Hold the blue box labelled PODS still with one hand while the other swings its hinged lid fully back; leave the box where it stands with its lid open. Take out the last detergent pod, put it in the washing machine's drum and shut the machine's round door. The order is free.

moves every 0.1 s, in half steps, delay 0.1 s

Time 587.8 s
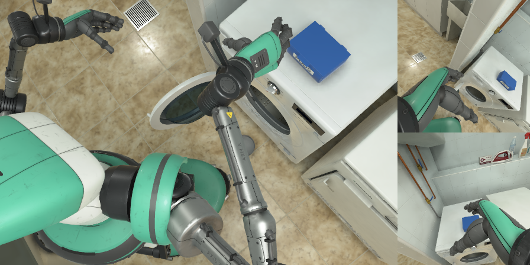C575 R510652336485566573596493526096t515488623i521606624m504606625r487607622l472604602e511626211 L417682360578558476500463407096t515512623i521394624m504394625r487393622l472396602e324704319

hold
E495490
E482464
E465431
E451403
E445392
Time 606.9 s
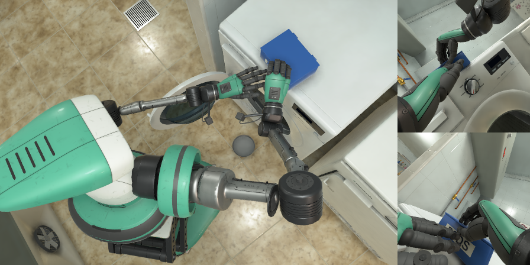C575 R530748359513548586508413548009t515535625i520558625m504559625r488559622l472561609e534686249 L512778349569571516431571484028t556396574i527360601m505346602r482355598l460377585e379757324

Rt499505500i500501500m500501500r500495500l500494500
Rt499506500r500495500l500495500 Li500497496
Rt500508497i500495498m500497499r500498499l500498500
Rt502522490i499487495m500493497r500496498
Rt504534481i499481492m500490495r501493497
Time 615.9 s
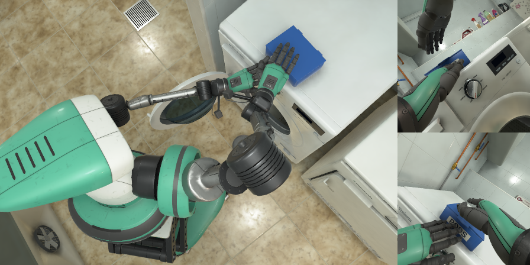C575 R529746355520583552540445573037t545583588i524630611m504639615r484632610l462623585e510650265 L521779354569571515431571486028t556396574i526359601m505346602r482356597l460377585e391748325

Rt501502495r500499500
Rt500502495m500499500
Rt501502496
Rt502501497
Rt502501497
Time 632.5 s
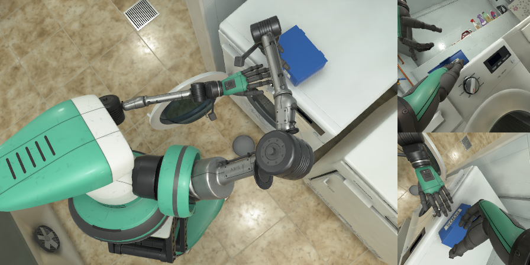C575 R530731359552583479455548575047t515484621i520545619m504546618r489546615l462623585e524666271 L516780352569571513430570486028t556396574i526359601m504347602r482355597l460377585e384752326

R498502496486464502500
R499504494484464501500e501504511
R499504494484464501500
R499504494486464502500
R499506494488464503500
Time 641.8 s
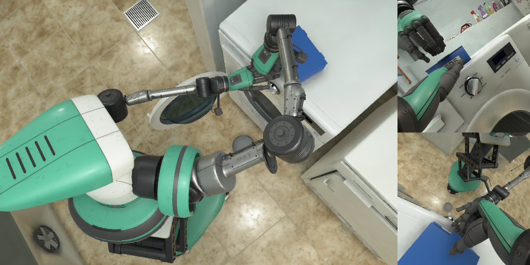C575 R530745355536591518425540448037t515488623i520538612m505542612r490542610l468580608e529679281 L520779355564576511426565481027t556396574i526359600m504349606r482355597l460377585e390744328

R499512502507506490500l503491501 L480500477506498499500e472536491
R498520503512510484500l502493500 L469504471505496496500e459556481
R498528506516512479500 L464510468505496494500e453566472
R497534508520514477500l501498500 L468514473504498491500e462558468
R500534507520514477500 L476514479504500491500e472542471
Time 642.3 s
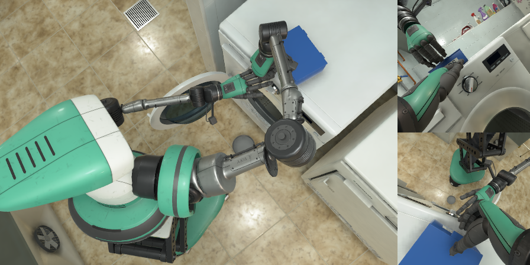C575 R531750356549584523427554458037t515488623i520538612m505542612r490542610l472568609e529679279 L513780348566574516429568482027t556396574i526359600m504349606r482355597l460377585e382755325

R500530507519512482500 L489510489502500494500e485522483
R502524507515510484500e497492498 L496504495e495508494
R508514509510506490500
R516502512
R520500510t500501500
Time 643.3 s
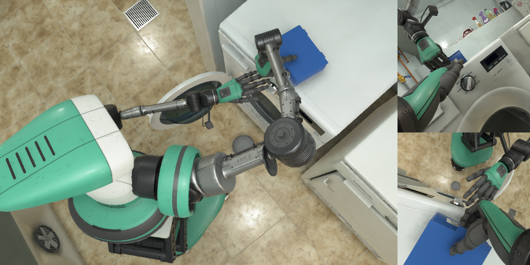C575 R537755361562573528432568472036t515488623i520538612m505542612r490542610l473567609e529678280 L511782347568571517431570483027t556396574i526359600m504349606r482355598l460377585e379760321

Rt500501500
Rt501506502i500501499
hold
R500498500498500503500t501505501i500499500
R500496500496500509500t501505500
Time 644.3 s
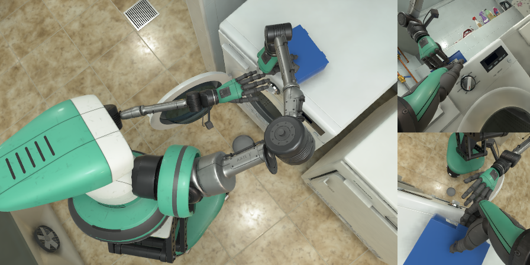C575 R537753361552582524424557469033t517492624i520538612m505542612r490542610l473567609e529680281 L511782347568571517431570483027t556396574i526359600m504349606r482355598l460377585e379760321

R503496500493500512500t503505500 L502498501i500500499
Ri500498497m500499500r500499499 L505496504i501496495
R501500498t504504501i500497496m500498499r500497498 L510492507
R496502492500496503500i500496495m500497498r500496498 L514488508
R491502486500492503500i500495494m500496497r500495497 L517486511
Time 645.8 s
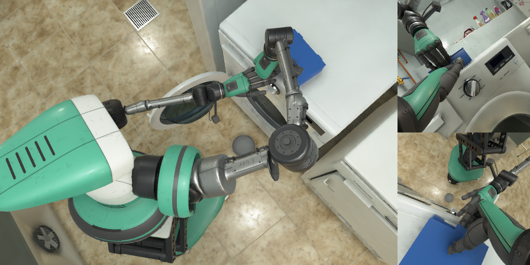C575 R533753356544586527425551458035t520488623i520537610m505539611r490539609l473567609e532682277 L517779351568571517431570483027t556396574i527360601m504349606r482355598l460377585e385754323

R501508498511506479500 L483516492500506500500
R500506500513506480500t497500500i500502502m500504502r500504502 L485514493
R500502500509504489500t496507502i500504505m500503502r500505503
R505500504t494511503i500505505r500503502 L500500497
R510500507500500500500t498499500i500502502
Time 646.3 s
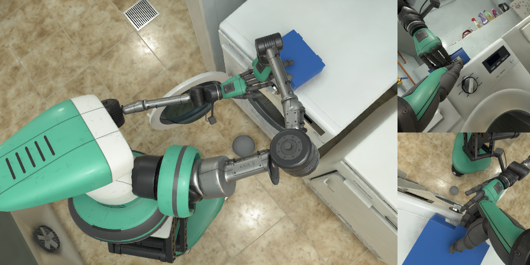C575 R534754356556577531431564466033t517492624i520539613m505541612r490543611l473567609e532681274 L515781350569571515431571484027t556396574i527360601m504349606r482355598l460377585e383755324

R508500506t496496499i500499499
Rt494489495i500498498 L502500501
R502494501496500505500t495490496i500498498 L508496506
R500490500496500509500t500497499 L516490509
R500490500493500515500t503503502 L519484512
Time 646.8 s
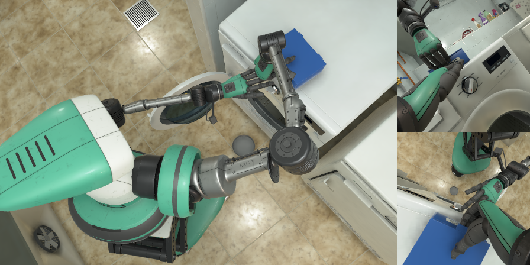C575 R535753357555578530430562465042t511484621i520539612m505541612r490542611l473567609e532681275 L516780350569571515431571484027t556396574i527359601m504349606r482355598l460377585e384755324

R501492498492500517500i500499499 L517486511
R500496500494500511500i500498498 L510490507
Ri499497498
Ri499497498
hold
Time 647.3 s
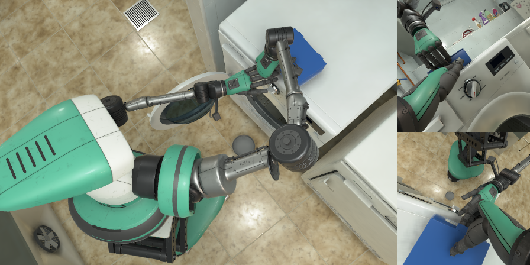C575 R535753357547584526425554462037t514488623i520538611m505541612r490542611l473567609e531682277 L519778352569571515431570484027t556396574i527359601m504349606r482355598l460377585e387751325

hold
Ri500500499
Ri500501500 L503496500
R498498499499500502500i501502501 L508494499
R500494497496500505500 L513494500
R500488497495500506500i500501501 L510496500498500503500
R498484499494500508500i500499500 L506500502498500506500m500499498
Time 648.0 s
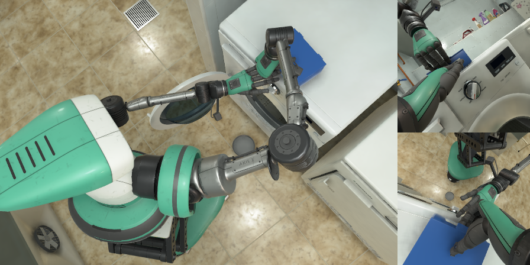C575 R535752357546585525424553462038t514488623i520539612m505541612r490542611l473567609e531682277 L520777352569571515431571484027t556396574i527359601m504349606r482355598l460377585e389750325

R496484499493500510500i500498499 L506502502497500508500m500497496
R496488499494500508500i500496498r500499499 L505502504496500505500
Ri500495497
Ri500498499
Ri500501501 Lm500497496
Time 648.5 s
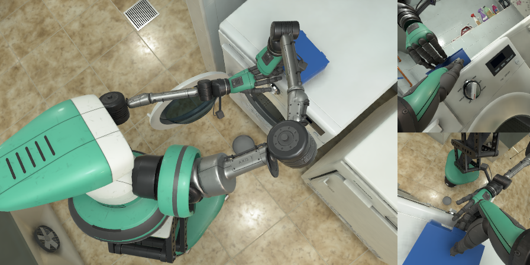C575 R534750357540589522421546459036t514488623i520536611m505541612r490542610l473567609e531681279 L521778353566574513428567483027t556396574i527359601m505349606r482355597l460377585e391746326

Ri500503501
R500500497504500498500 L492500497
R499502494508502496500 L480502490502500501500
R498508493513504490500 L466508482
R496514492518504483500 L459512474504498498500
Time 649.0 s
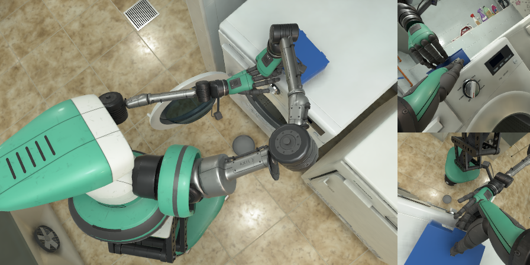C575 R534750356542587524422549462037t514488623i520538611m505541612r490542610l473567609e531682277 L519778351566574514428567483027t556396574i527359600m505349606r482355597l460377585e389747327

R495522494520502477500e508504466 L459516474504498495500
R495526496517502475500e504502478 L469516478503500492500
R500524500511502479500e502500491 L480514487500500493500
R506518505508502486500e501502498
R513508510505500494500 L498500499
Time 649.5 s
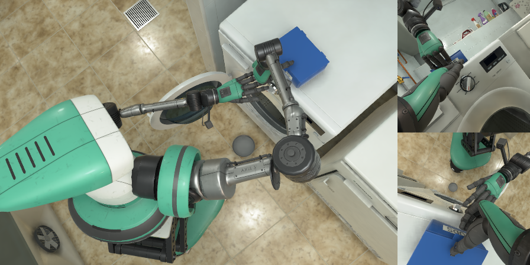C575 R534755356559574534432567472037t514488623i520538611m505541612r490542610l473567609e533683271 L511782346569571516431571484027t556396574i527359600m505349606r482355597l460377585e379759322

R517502511t499501500
R519500512t498502501
R517498511t497503501
R513498510t496505501
Rt496507501 L500500500
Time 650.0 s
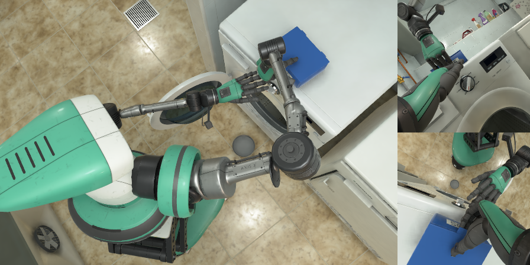C575 R538756359560572535433569473037t512488623i520538611m505541612r490542610l473567609e533683272 L511782346569571516431571484027t556396574i527359600m505349606r482355597l460377585e378759322

R503496502496500505500t497507501
R500490500492498514500t497505500r500501501
R500488500487498523500t498505501
R503492500485498529500t498505501
R502494501488498526500t499505502
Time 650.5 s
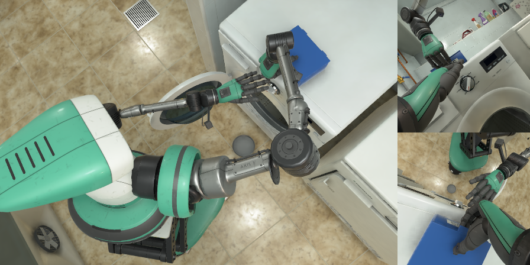C575 R538754359551580531426559468033t508491623i520538611m505541612r490542611l473567609e532683274 L511782346569571516431571484027t556396574i527359600m505349606r482355597l460377585e378759322

R502500501t500505501r500499499
Rt501505501
Rt501505500i500499500r500498498
Rt501505501i500498500r500498498
R501506498501500498500r500497497
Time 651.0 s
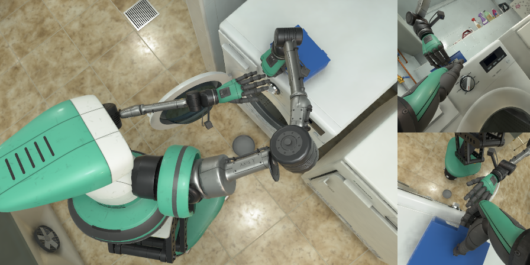C575 R538753359544585529422552465035t507490622i520538612m505541612r490542611l473567609e532683277 L511782346569571516431571484027t556396574i527359600m505349606r482355597l460377585e378759322

R503510500506500489500t502505502
R503512500507500488500i500500499
hold
Rt501500500i500501500r499502503 Li500500499
Rt502506502r499504505
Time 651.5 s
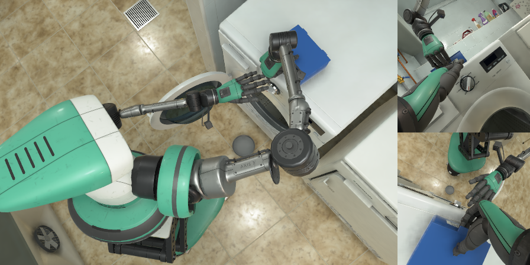C575 R539754359550581532426559468035t508490623i520537611m505541612r490540609l473567609e533684275 L511782346569571516431571484027t556396574i527359600m505349606r482355597l460377585e378759322

Rt502508503
Rt505519503i500499498m500497495r501497496 Li500496495
Rt505522503
Rr501496495
Rm501498497r501497495
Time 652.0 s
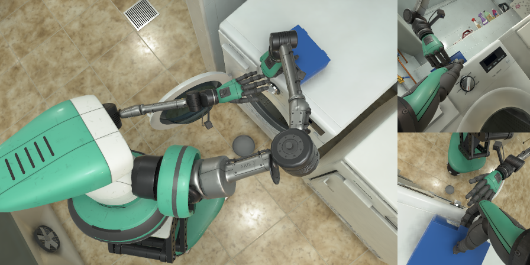C575 R539754359550580533426559468031t509493623i520537610m505540609r489541609l471567609e533684275 L511782346569571516431571484027t556396574i526360601m505349606r482355597l460377585e378759322

Ri499499498m501497496r501495494
Ri499498498m501496495r500494493
Rm501495495r500492492
R500506497m500495495r500491491
Ri500498499m499494495r500490490
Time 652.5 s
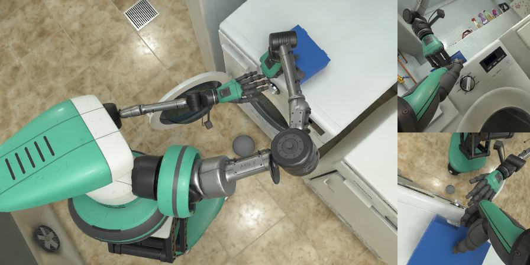C575 R539754359550580532426559468030t508492623i519536609m506539607r490540607l473567609e533683275 L511782346569571516431571484027t556396574i526360601m505349606r482355597l460377585e378759322

hold
hold
R500500497497500508500i500501501m500501501r501500500 L506498502
R497496498494500511500i501503502m501503502 L510494503
R490496493i501503502r500500499 L516490505
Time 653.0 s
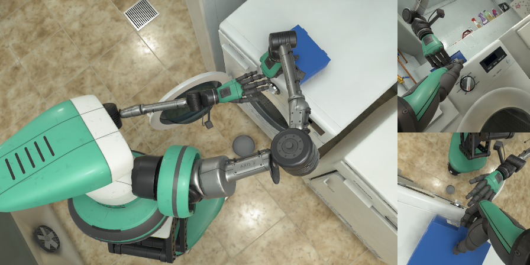C575 R539754359550580532426559467030t509493623i520536610m505539608r490540608l472567609e533683275 L512782346569571516431571484027t556396574i526360601m505349606r482355597l460377585e379759322

R484498488497502508500r501497496 L518488506
R479500484i500499499m500497497r502493493 L518488509
R478502483i500496497m501494494r501490490 L516490509
R478502483 L514494508
R479502484 L510494507
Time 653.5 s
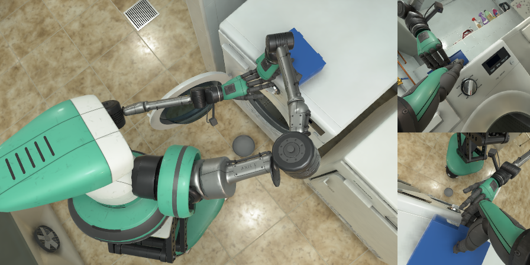C575 R535753356548582531425557467031t509493623i520537610m505540608r489541608l472567609e533684273 L516779348569571516431571484027t556396574i526360601m505349606r482355597l460377585e383755323

R486504489 L506498505
R494504495i499500500m499499500r501497498
Rm499498499r501496497
Rr502494496
Rm500496496r502492493
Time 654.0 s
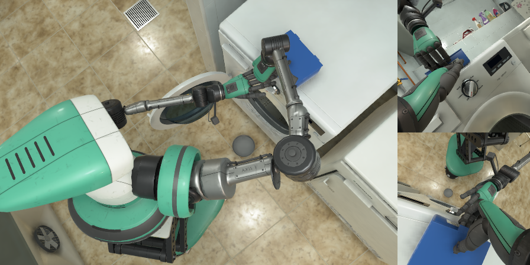C575 R532753355548582531425557467031t508493623i519537610m505540609r489541608l473567609e534684271 L517779349569571516431571484027t556396574i526360601m505349606r482355597l460377585e385754323

Ri500498499m500495495r502490490 L502496501
R501500498498500506500i500497498m501494494r501490490 L504494501
R498494499496500509500 L504496501500502503500
R497490498494500511500 L502502501498500506500
R497488498493502512500 L500504503495500506500
R497488498493502512500 L502504501496500505500
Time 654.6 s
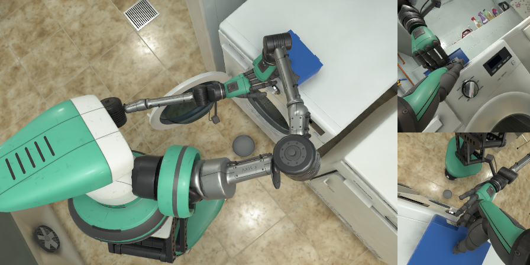C575 R532752355546584530423554466030t509492623i520535609m505538607r490539607l473567609e533684272 L518778349568572515430569484027t556396574i526359601m505349605r482355597l460377585e386752324

R495490496496500509500 Lm499498497
L502506501496500505500m498498497
Lr499503504
Lm498499497r498504505
Lm497499497
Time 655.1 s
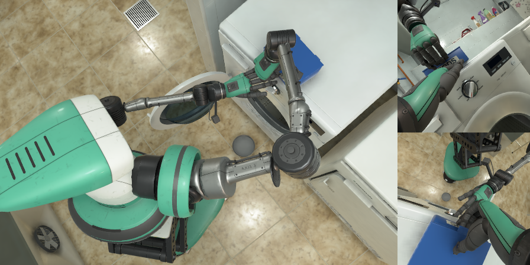C575 R532750355543586527421550464030t508492623i520535609m505538608r490539607l473567609e533684273 L518778349567572514429569483028t556396574i526359601m506347603r484353594l460377585e386751325

R492494497498500506500 L503508502495498506500m497499496r498505506
R492490497497500508500 L505512504494498511500r497505506
R491488496 L505514504493500512500m496502499r497505506
R489488494498500506500i500501500m500501499r500500499 L505514504490500513500
Rm500502498r500501498 Lm496503503r497506507
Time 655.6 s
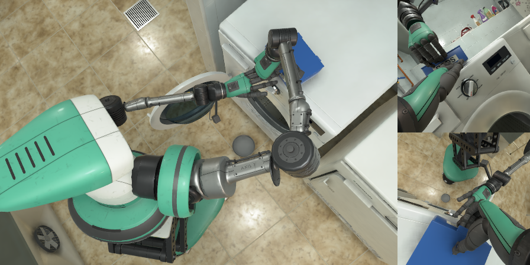C575 R532749354542587526420549464032t510491623i520537610m505538609r490538607l473567609e533683273 L518779350566574514428568483030t556396574i526359601m505343595r483353595l460377585e386751325

Ri500499497r500501497 Lm496504505r497506506
Ri500496495m500498495 L504506501m496505506r498506505
Ri500495495m500497497r501497497 Lm500500501r500500499
Ri500499500m500498500r500498500 Lm502501502r502496496
Rm500499502r500499501 Lm502501503r502495495
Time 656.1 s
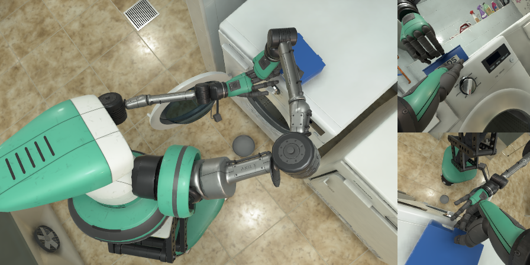C575 R531749354540588525419547464011t513511626i520535607m505539605r490539604l473567609e533683273 L518781350563577512426564480029t556396574i526359601m502346599r481359601l460377585e388748327

Rt501502499i500503505m500503506r499504505l500496500 Lm502501503
Rt498487499i500504505m500505507r499506506l499491500 Lm501501503
Rt497483499i500504505m499505507r499506506l500491500 Lm501500501
Rt497485499i500504504m500504506r499504505
Rt498486497i500503504m500504505r500503504l501497500 Lm500500499
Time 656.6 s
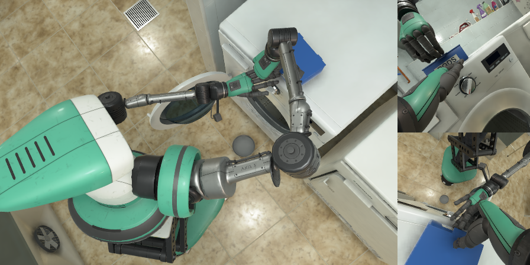C575 R531749354540588525419547464028t511498625i520539614m505543614r489544611l472559609e533683273 L518781350563577511425564480028t556396574i526359600m504347603r482355597l460377585e388747327

Rt498490497i500503504r500503504
Ri500503503
Ri500503503
hold
Rt500499500
hold
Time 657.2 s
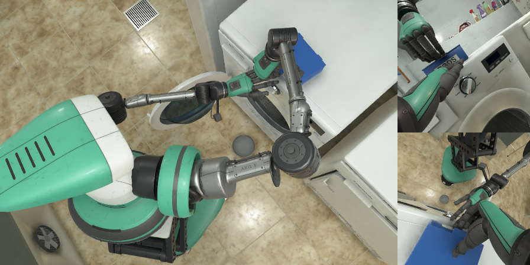C575 R531749354540588525419547464045t509486622i520545620m505547618r489548616l473557609e533683273 L518781350563577511425564480028t556396574i526359600m504347602r482355597l460377585e388747327

hold
Rt503501501i501503501
Rt526514504i502519506m499511506r499504502
Rt555544497i504558503m498539512r497524509l497507501
Rt562573478i505584484m499582501r495556506l489530499
Rt535589458i504572474m500588482r495577490l487552487
Rt497577456m501564477r497567478l490551480
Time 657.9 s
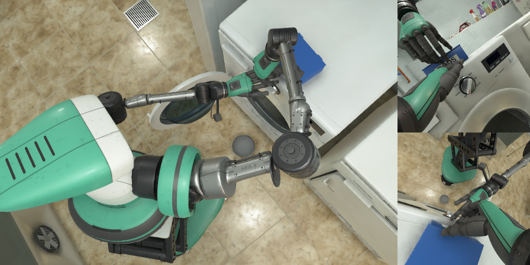C575 R531748354540588525419547464053t563524620i524600624m503584631r486573625l469567611e533683273 L518781350563577511425563480028t556396574i526359600m504348603r482355597l460377585e388747327

Rt480547471i501515487m501534479l496534479 Lm500497497
Rt483519489i500504496m500512490
Rt493505498i499488508m501496502r501501499l501506494 L500498500500500503500
Rt500499501i498464514m501476510r502484508l502496503
Rt503496503i497451506m501454510r503461511l505477511
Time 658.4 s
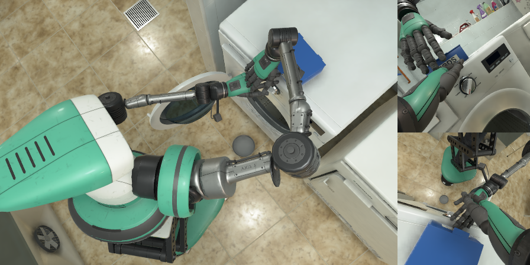C575 R531748354539588525419546464027t560601576i526638602m504646608r483639604l459620588e533683273 L518781350563577512426564480029t556396574i526359600m504346601r482355597l460377585e388747327

Rt502496503i498458496m501444501r503450503l507461508 Lm500501501
Rt504496502i499476493m500464494r502462495l506461499
Rt503499500i500491497m500483494r501477491l504475495
Rt502499500i500495498m500494498l502488496
Rl501494498
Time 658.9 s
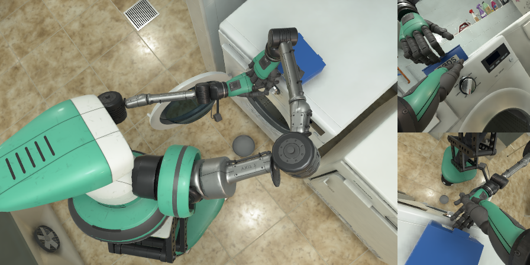C575 R531749354539588525419546464000t564596579i523583606m505588612r487583608l467575594e533683273 L518781350563577511425563480028t556396574i526359600m504347602r482355597l460377585e388747327

Rt503490506l501495503
Rt501491505l502495503 Li500500499
Rt510486506l503495503
Rt527468507l502496503
Rt526468506 Li501496495
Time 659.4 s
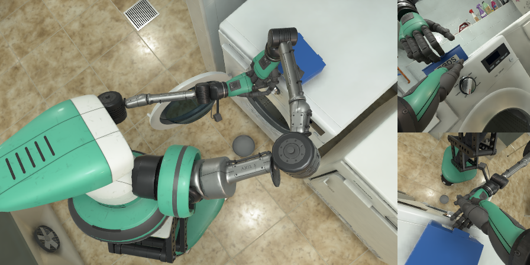C575 R531749354540588525419547464000t567587585i523580605m505584611r487579606l470566596e533683273 L518781350562577512425563480027t556396574i526361602m504347602r482355597l460377585e388747327

Rt521463505l500500503
Rt510460505l500502503
Rt507459502l500503503
Rt502461500l500504502
Rt497463498l500504502
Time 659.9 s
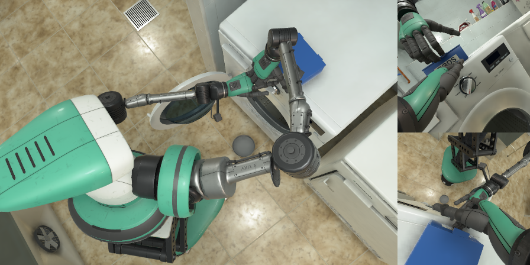C575 R531749354540588525419547464037t598530594i523580605m505584611r487579606l471566601e533683273 L518781350562577512425563480028t556396574i527360601m504347602r482355597l460377585e388747327

Rt493463496l500504502
Rt493467493l500503502
Rt493478495l500503502
R502500501499498502500t492488501l500503502
R506502505496496505500t486493508l501503501
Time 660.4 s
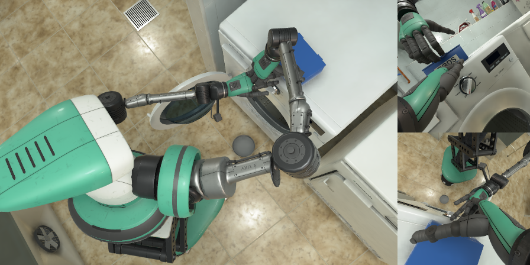C575 R531749354540588525419547464089t591478588i523580605m505584611r487579606l470572604e533683273 L518781350562577512425563480028t556396574i527360601m504347602r482355597l460377585e388747327

R511506509492492507500t481494511l500504501
R517510511490486510500t482494509l499504501
R520512513489484511500t482496509
R522514517489484511500t477497510l499503501
R521512516489486511500t477497508l500503501
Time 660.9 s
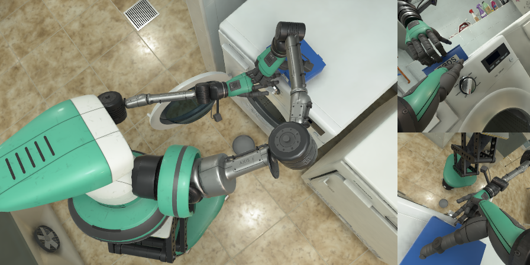C575 R534751356531592522420538454096t567470602i523580605m505584611r487579606l470578606e531683280 L518781350562577512425563480028t556396574i527360601m504347602r482355597l460377585e388747327

R516510512491488508500t481496504l500503501
R510506507494492505500t481496502l500503500
R503502502t482498502l500504500
R500498500500498500500t482499501
Rt481499500l500503500
